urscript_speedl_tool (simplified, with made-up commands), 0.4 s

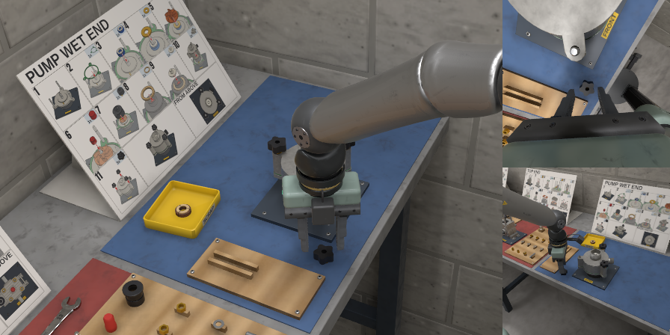R 49 807 812, 0 100 1, 100 0 0, 44. Camera 1714, -5 62 78, 100 8 0

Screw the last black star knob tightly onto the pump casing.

speedl(in_tool([0.003, 0.001, 0.006, 0.01, 0.00, -0.01]), a=5)
rq_move(154)
